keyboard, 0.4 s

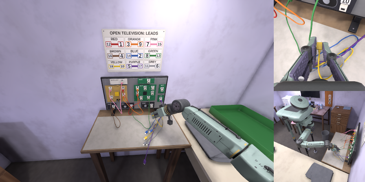R 131 469 524, -40 74 53, 87 14 46, 13. Base. Head -3 27. Camera 563, 0 45 89, 100 0 0

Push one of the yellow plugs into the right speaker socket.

> d7 f6 w65 i2 e20 j1 x13
